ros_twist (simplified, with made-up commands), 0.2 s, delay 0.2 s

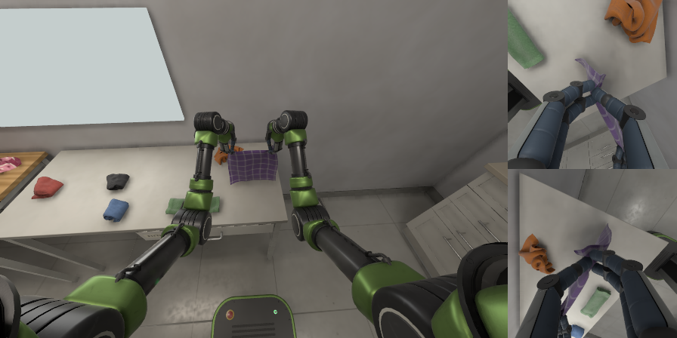R 721 -118 1039, 12 7 -99, -87 -48 -14, 0, tips 0 -9 146, 12 5 147, -12 5 147. L 724 74 1040, 12 -7 -99, 85 -51 14, 0, tips 0 8 146, 12 -5 147, -12 1 146. Base. Head -3 49. Camera 114 -4 1600, 66 -3 -75, -5 -100 0

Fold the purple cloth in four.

right_twist: {linear: {x: 0.000, y: 0.000, z: 0.000}, angular: {x: 0.00, y: 0.00, z: 0.00}}
right_gripper: {position: 0.000}
right_thumb: {thumb_x: 0.000, thumb_y: 0.000, thumb_z: 0.000}
right_index: {index_x: 0.000, index_y: 0.000, index_z: 0.000}
right_middle: {middle_x: 0.000, middle_y: 0.000, middle_z: 0.000}
left_twist: {linear: {x: -0.001, y: -0.001, z: 0.004}, angular: {x: 0.00, y: -0.01, z: 0.00}}
left_gripper: {position: 0.000}
left_thumb: {thumb_x: 0.000, thumb_y: 0.000, thumb_z: 0.000}
left_index: {index_x: 0.000, index_y: 0.000, index_z: 0.000}
left_middle: {middle_x: 0.000, middle_y: 0.000, middle_z: 0.000}
cmd_vel: {linear: {x: 0.000, y: 0.000}, angular: {z: 0.00}}
head: {pan: 0.00, tilt: 0.00}
